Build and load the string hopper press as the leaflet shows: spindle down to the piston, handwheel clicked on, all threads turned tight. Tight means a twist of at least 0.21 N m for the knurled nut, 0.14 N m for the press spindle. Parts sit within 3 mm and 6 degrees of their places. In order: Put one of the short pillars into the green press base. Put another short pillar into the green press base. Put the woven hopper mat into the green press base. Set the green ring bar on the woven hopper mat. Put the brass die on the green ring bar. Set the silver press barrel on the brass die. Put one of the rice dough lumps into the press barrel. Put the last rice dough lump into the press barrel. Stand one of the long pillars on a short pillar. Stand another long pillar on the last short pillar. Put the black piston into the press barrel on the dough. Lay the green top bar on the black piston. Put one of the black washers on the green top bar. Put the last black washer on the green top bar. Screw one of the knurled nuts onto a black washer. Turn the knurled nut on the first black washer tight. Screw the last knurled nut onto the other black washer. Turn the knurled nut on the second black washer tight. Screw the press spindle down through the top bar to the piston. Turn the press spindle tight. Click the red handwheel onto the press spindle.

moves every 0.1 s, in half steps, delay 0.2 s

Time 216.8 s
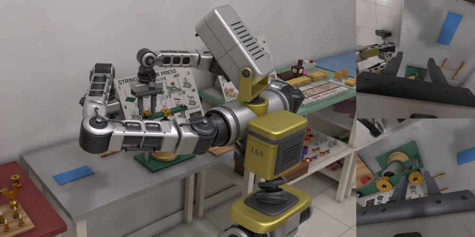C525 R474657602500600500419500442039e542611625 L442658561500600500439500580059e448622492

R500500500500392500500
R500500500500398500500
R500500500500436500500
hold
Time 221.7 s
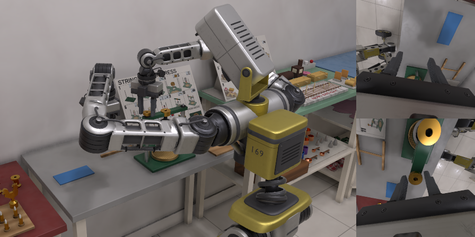C525 R474657602500600500595500470039e544596618 L442658561500600500439500580059e448622492

R500500500500396500500
R500500500500396500500
R500502500500396500500e499510506
R500500500501396502500
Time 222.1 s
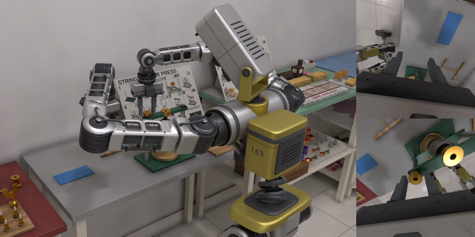C525 R474657602500600500589500546039e544600620 L442658561500600500439500580059e448622492

R500500500500396500500
R500500500500396500500
R498502501500396500500
R500500500500396500500
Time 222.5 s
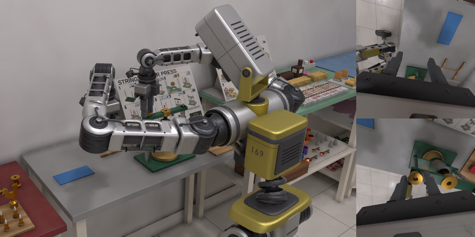C525 R474657602500600500522500598039e543603622 L442658561500600500439500580059e448622492

R500500500500396500500
R500500500500396500500
R500500500499394498500
R500500500499394498500
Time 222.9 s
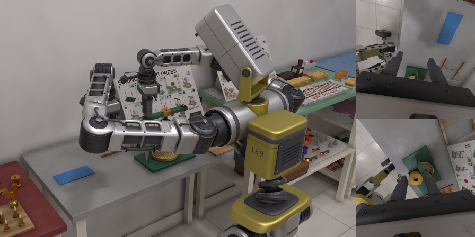C525 R474657602500600500455500589039e543606624 L442658561500600500439500580059e448622492

R500500500500396500500
R500500500500396500500
R500500500500396500500
R499502498500396500500
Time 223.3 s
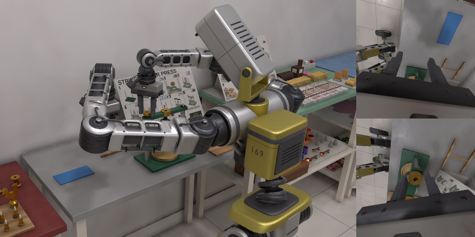C525 R474657602500600500405500532039e542608625 L442658561500600500439500580059e448622492

R500500500500396500500
R502500499500396500500
R500500500500396500500e501502502
R500500500499402498500
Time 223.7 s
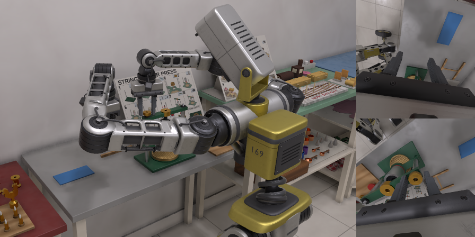C525 R474657602500600500410500456039e542611625 L442658561500600500439500580059e448622492

R500500500500438500500
hold
R500500500500498500500
hold
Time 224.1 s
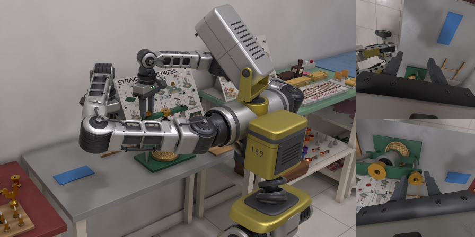C525 R474657602500600500448500414039e542612626 L442658561500600500439500580059e448622492

R500500500500508500461
R500500500500546500500
R500500500500588500500
R500500500500608500500
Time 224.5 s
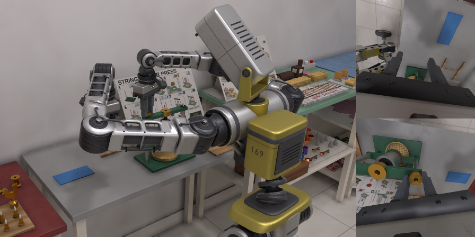C525 R474657602500600500443500418029e542612626 L442658561500600500439500580059e448622492

R500500500500610500500
R500500500500610500500
R500500500500612500500
R500500500500612500500
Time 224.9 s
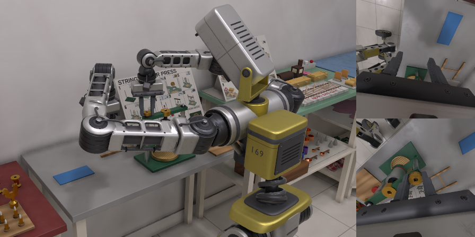C525 R474657602500600500402500482029e542610625 L442658561500600500439500580059e448622492

R500500500500612500500
R500500500500610500500e503482493
R500500500500610500500
R500500500500612500500
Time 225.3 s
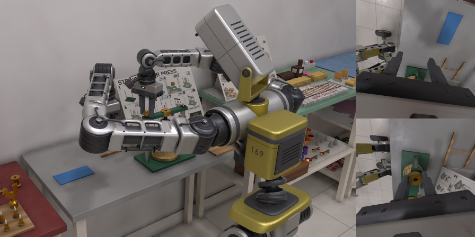C525 R474657602500600500428500569029e542607624 L442658561500600500439500580059e448622492

R500500500500612500500
R500500500500610500500
R500500500500610500500
R500500500500612500500
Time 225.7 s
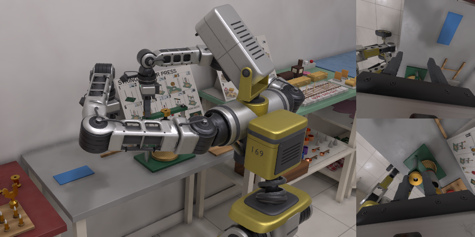C525 R474657602500600500492500600029e543605623 L442658561500600500439500580059e448622492

R502500499500612500500
R502500499500610500500
R502500499500602500500
R500500500500566500500
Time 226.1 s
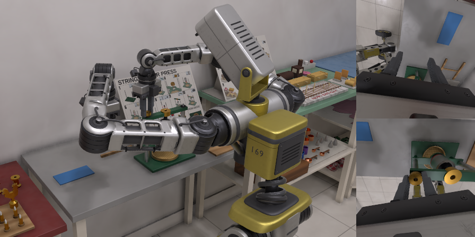C525 R474657602500600500568500573029e543602622 L442658561500600500439500580059e448622492

hold
hold
hold
R500500500500518500500e500492493
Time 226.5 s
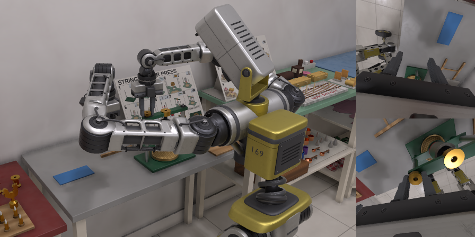C525 R474657602500600500591500542028e544600621 L442658561500600500439500580059e448622492

R500500500500534500500
R500500500500526500500
hold
hold
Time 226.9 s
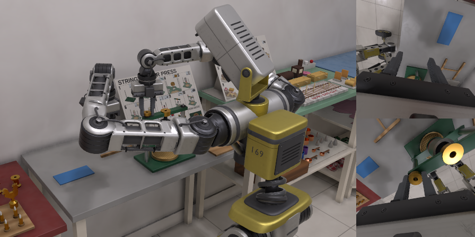C525 R474657602500600500596500528028e544599620 L442658561500600500439500580059e448622492

R500500500500518500500
R500500500500532500500
R500500500500526500500
hold
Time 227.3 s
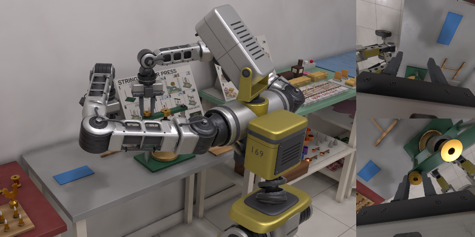C525 R474657602500600500598500519028e544599620 L442658561500600500439500580059e448622492

hold
R500500500500518500500
R500500500500534500500
R500500500500526500500
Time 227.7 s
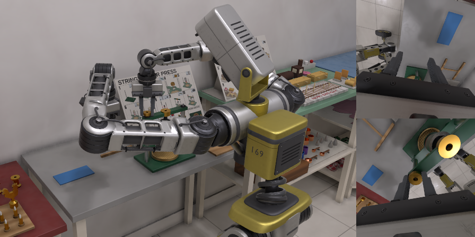C525 R474657602500600500600500507028e544598619 L442658561500600500439500580059e448622492

hold
hold
R501500502500520500500
R501500502500534500500
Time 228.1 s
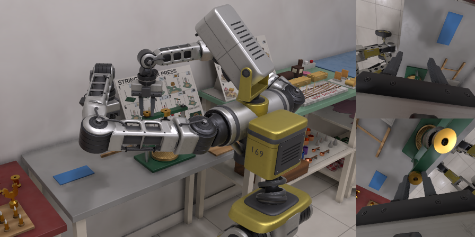C525 R474657602500600500600500497028e544598619 L442658561500600500439500580059e448622492

R501500502500526500500
R500500500500512500500
hold
hold
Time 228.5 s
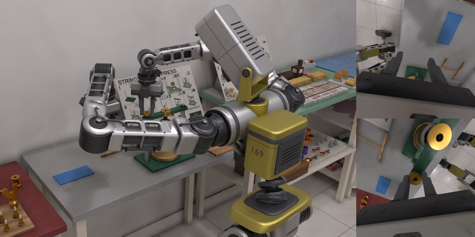C525 R474657602500600500598500482029e544597619 L442658561500600500439500580059e448622492

hold
R500500500500504500522
hold
hold
hold
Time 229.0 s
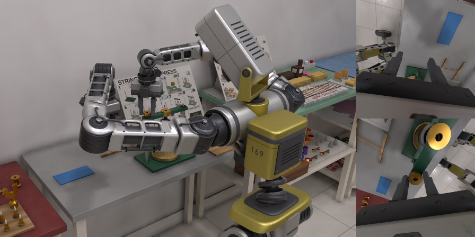C525 R474657602500600500598500481048e544597618 L442658561500600500439500580059e448622492

hold
hold
R499474503500498500504
R501452513500496500500
R504460547500490500500
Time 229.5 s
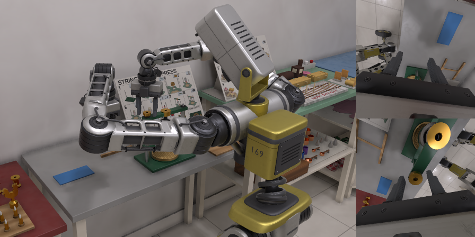C525 R474657602500600500598500480051e544597618 L442658561500600500439500580059e448622492

R510484582500480500500
R518502598499476498500
R528510594499474498500
R543522584500474500500
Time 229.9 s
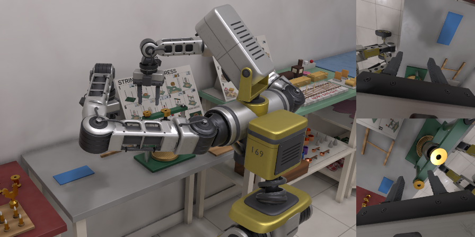C525 R476650614500600500600500491054e547596622 L442658561500600500439500580059e448622492

R557536573501474502500
R570544564502474499500
R577548557502474499500
R579550556500474500500e574504555
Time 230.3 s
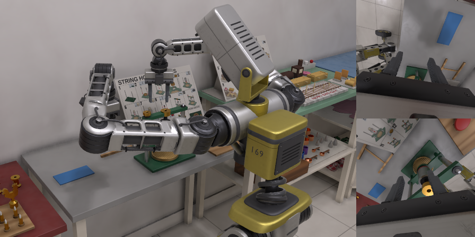C525 R486656632500600500599500510054e556598635 L442658561500600500439500580059e448622492

R579550556500476500500
R579550556500476500500
R579550556499474498500
R579550556499474498500
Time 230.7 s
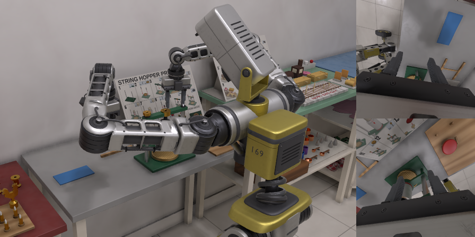C525 R503667644500600500596500529054e572599647 L442658561500600500439500580059e448622492

R577550557500474500500
R577550557500474500500
R579550556502474499500
R578550554502474499500e566526514
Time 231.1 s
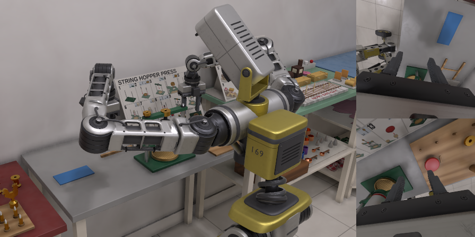C525 R522679658500600500587500550054e592607657 L442658561500600500439500580059e448622492

R579550556500476500500e566526510
R579550556500476500500e565534508
R579550556500474500500e566548507
R576550555500474500500e562548503
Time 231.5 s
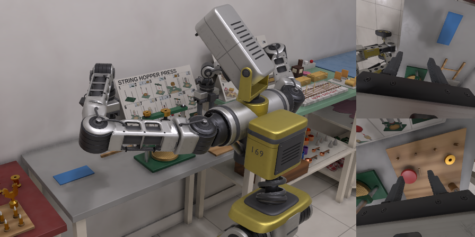C525 R537689669500600500577500563054e604611659 L442658561500600500439500580059e448622492

R575548554500476500500
R560538542502480499500
R544528531502486499500
R523514516
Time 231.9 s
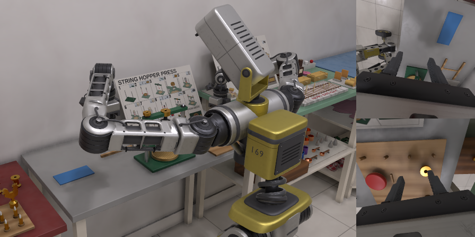C525 R554699680500600500564500577054e618621659 L442658561500600500439500580059e448622492

R508504505500498500500
hold
hold
R498500501
hold
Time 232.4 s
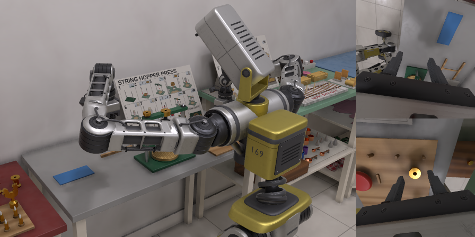C525 R558702683500600500560500580054e622623659 L442658561500600500439500580059e448622492

R499508498
R498524497
R498532497
R499528498
R500518500
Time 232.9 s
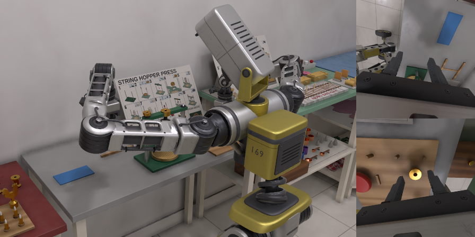C525 R558704683500600500560500580054e621624659 L442658561500600500439500580059e448622492

hold
R500502500
hold
hold
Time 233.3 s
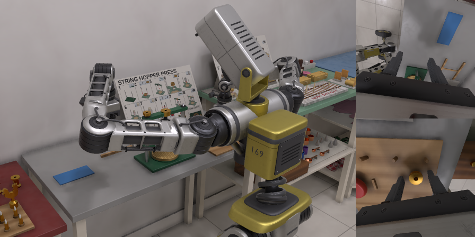C525 R558709683500600500561500580054e620625660 L442658561500600500439500580059e448622492

R500500500500500500460
R500500500500500500460
R500500500500500500463
hold
hold
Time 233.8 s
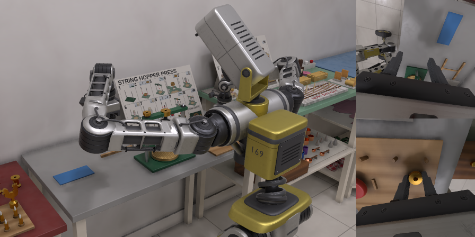C525 R558709683500600500560500580029e620625660 L442658561500600500439500580059e448622492

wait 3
R500476500
R497452499500494500500
R488446489500474500500
R479456478499450498500
R470460472500432500500
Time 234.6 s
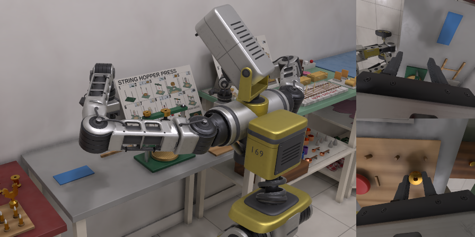C525 R557702682500600500557500582029e621623659 L442658561500600500439500580059e448622492

R467462467500424500500
R466462465500422500500
R466462465500422500500
R464462466500420500500
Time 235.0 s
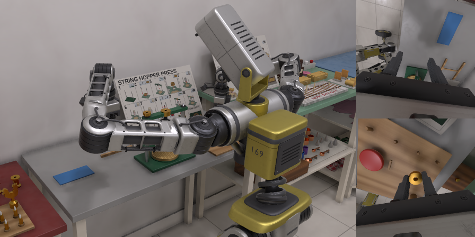C525 R552695677500600500517500599029e619621659 L442658561500600500439500580059e448622492

R464462466499420498500e472480501
R466462465499420498500e471476500
R466462465498422501500
R467462467498422501500
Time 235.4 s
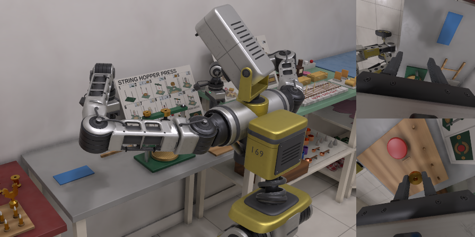C525 R544686669500600500458500591029e614618660 L442658561500600500439500580059e448622492

R467462467500420500500
R466462465500420500500
R464462466500420500500
R464464466500420500500e465484497
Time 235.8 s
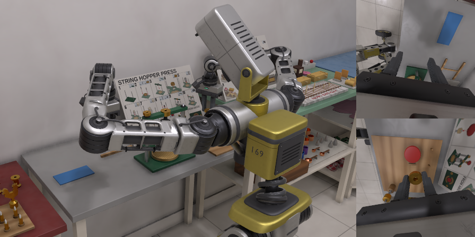C525 R536677661500600500411500545029e606614659 L442658561500600500439500580059e448622492

R466464465500422500500e465480494
R467462467500422500500
R467462467500420500500
R466462465500420500500
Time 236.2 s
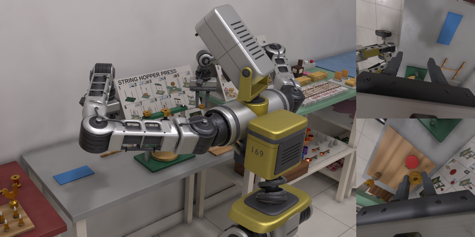C525 R529670654500600500400500494029e601611659 L442658561500600500439500580059e448622492

R466462465499422498500
R464462466499422498500e460486490
R465464468500420500500e461484487
R467462467500422500500
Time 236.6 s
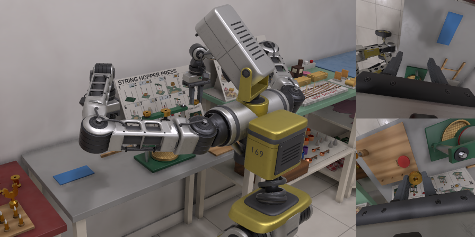C525 R520660646501600500425500433029e590608657 L442658561500600500439500580059e448622492

R468464469500426500500
R474472474500440500500
R481482481498456501500
R491490489498476501500
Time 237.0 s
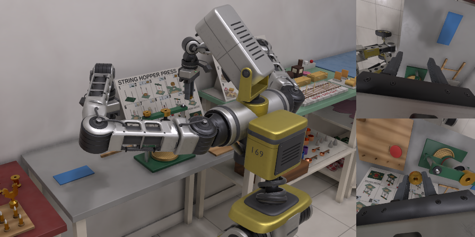C525 R514653640500600500467500405029e584606655 L442658561500600500439500580059e448622492

hold
hold
hold
R495500484
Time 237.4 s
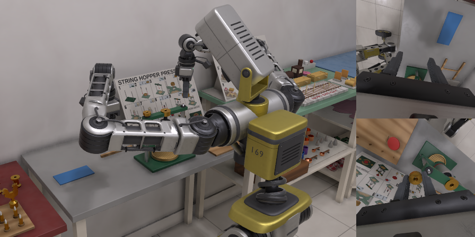C525 R511651637500600500488500401029e581606654 L442658561500600500439500580059e448622492

R488500467
R487502461
R491504468
R494510480
